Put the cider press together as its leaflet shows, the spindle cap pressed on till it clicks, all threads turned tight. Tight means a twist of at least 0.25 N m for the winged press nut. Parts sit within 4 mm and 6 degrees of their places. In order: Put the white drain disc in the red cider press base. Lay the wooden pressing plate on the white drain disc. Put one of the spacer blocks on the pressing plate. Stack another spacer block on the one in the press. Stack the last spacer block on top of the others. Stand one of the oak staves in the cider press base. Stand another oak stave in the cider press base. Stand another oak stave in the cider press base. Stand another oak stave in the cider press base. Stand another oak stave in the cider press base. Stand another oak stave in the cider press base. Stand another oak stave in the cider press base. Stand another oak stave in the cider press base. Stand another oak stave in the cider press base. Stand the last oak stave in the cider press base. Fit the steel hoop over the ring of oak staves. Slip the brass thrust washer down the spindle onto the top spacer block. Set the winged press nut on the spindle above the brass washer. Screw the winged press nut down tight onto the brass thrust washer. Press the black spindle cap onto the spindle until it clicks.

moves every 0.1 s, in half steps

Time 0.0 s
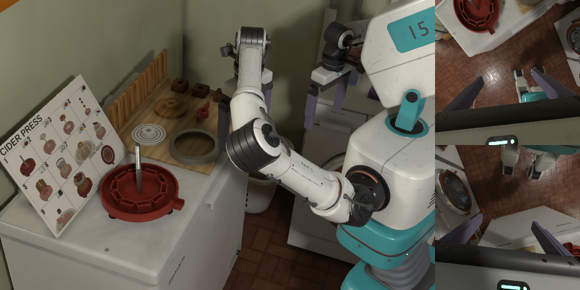C538 R581749600500600500430500429128e644692640 L519725543500600500570500572128e519673469

hold
B503500495
B512500483
B524499466
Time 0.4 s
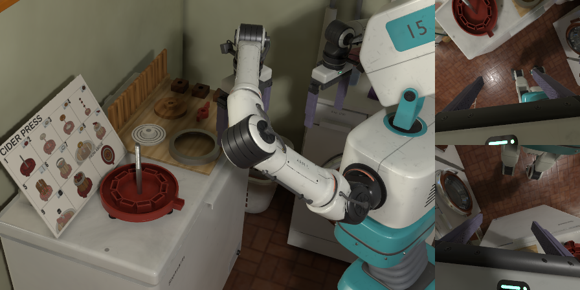C538 R582748604500600500428500431128e645692641 L518725548500600501572500569128e517673473

R498502506 L497502507 B535498451
B543498440
B548498434
R502500501 B548497433
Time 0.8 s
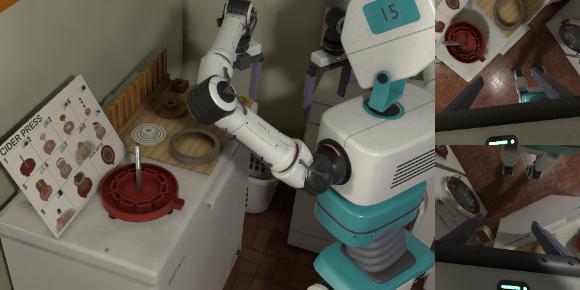C538 R585749626500600500416500446128e654692650 L512725583500600500584500555128e499673506

B545497437
B538498446
B529499458
B518499474
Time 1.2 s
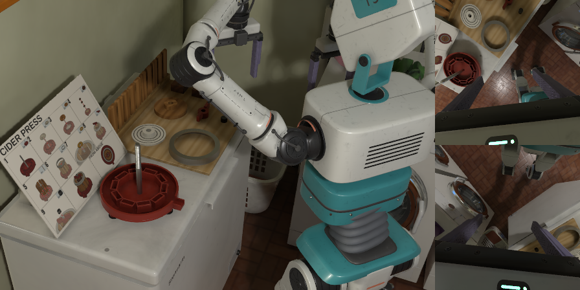C538 R592749643500600500409500459128e664692656 L513725611500600500591500542128e487673540

R500498496
R499498497 L500498494 B501500504
B502500513
R498500499 L498500499 B505500521
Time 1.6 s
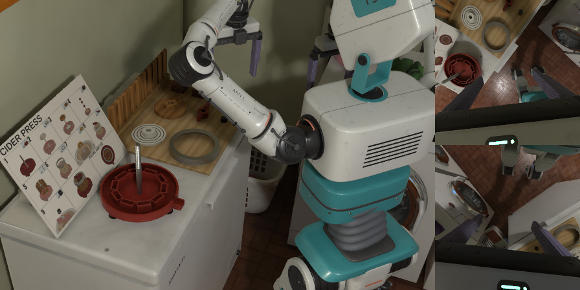C538 R590749643500600500410500457128e663692658 L512725610500600500590500543128e486673542

R497502503 B507500529
B509501537
R499500497 L499500497 B511501545
B513501552
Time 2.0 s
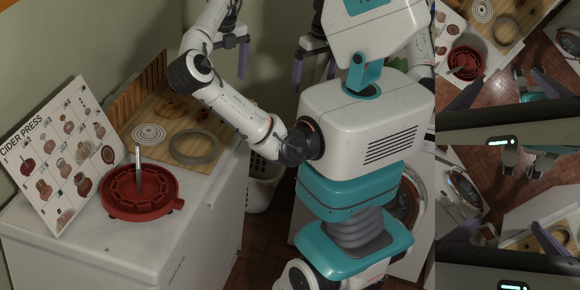C538 R576749644500600500415500447128e649692667 L503725602500600500584500554128e486673532

L498502499 B514500558
B515500564
B517501569
R498500499 B518502573
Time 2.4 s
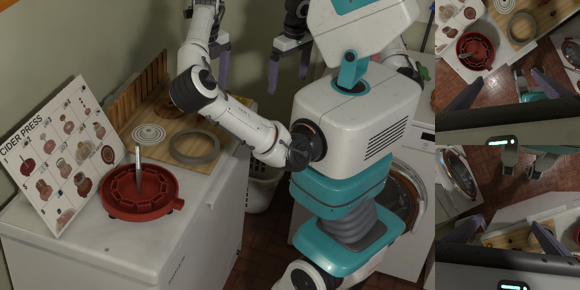C538 R555749643500600500428500431128e623692679 L492725587500600500572500569128e489674516

L498500499 B518502577
B518501580
B519501581
B519501582
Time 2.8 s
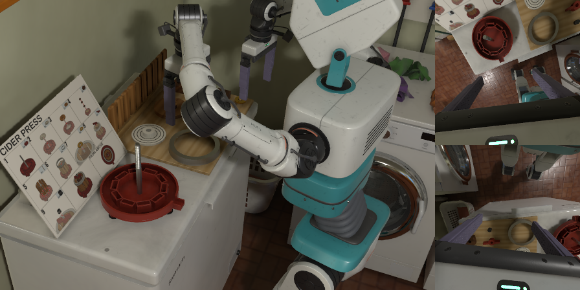C538 R530749635500600500447500415128e588692687 L482725565500600500553500585128e496674496

B519502582
B519502581
B519501580
B518501577
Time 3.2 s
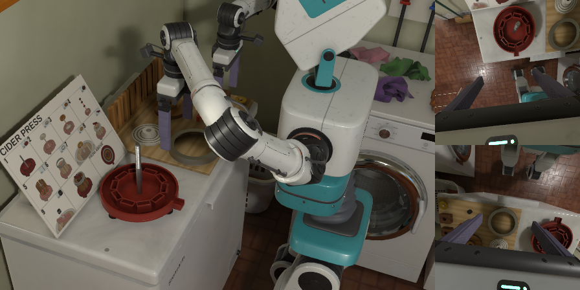C538 R507749621500600500469500405128e550692685 L478725542500600500531500595128e509674478

B517501574
B516501569
B515501564
B514501558
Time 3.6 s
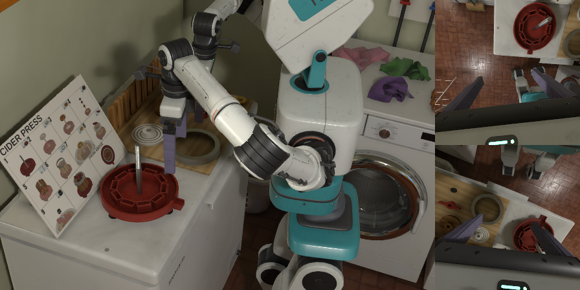C538 R492749606500600500489500401128e520692677 L479725522500600500511500599128e523674465

B513501553
B511500546
B509500538
B507500530
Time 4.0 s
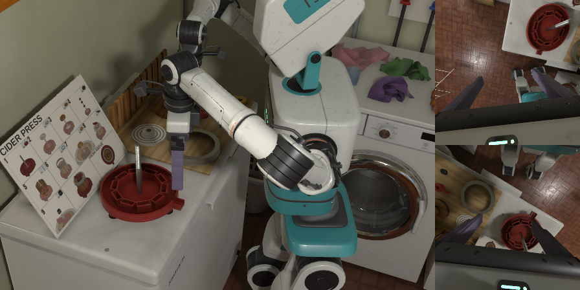C538 R483749594500600500502500400128e500692668 L482725510500600500498500600128e534674459

R501500503 L499500502 B505500522
L499500502 B503500514
hold
hold
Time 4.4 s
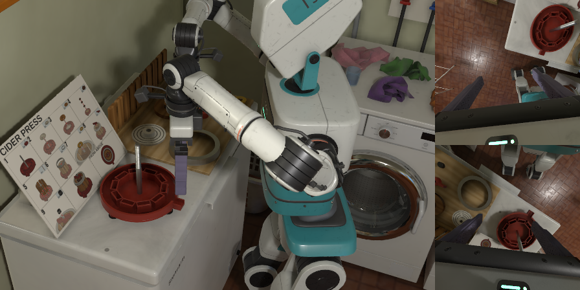C538 R481749591500600500506500400128e494692664 L483725507500600500494500600128e537674457

hold
hold
R500500500
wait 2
R496504505499508502460 L514508486
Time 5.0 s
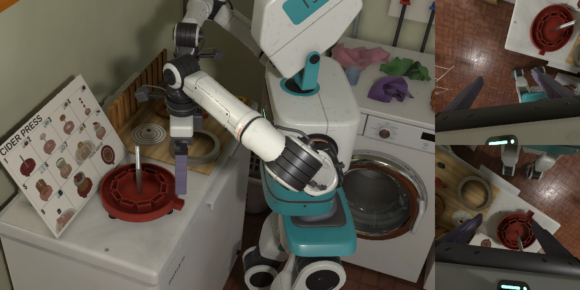C538 R481749591500600500505500400128e494692665 L483725507500600500494500600128e537673457

R494510510499516502460 L531516471
R492514516497524501460 L546522460e530544451
R488516519497532503500 L554528450e534558445
R485520522496536505460 L557534447
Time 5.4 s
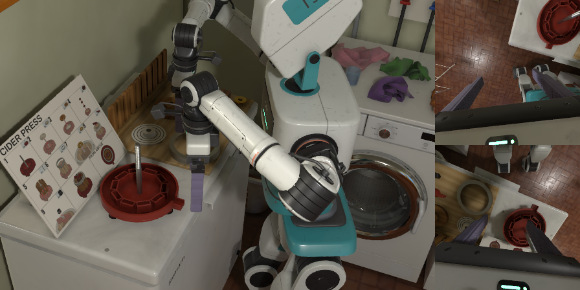C538 R479752595498600498484498401090e496694669 L493731497499600500494500600128e544682447

R484520524494536504473 L557536447
R486520525495536502500 L556540451e537578454
R486520525495536502500 L553546452
R486522525495536502500 L545554455
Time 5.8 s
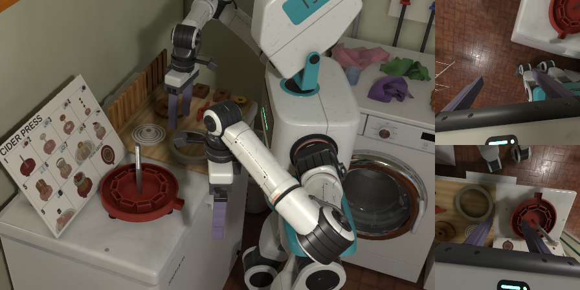C538 R476757600494600495458493409073e499697675 L505740486499600501494499600128e553699437

R486520525495536502500 L539556466
R486520525495536502500 L526548478
R484520524493538502500e520506525 L511536489
R484520524493538502500 L503520497
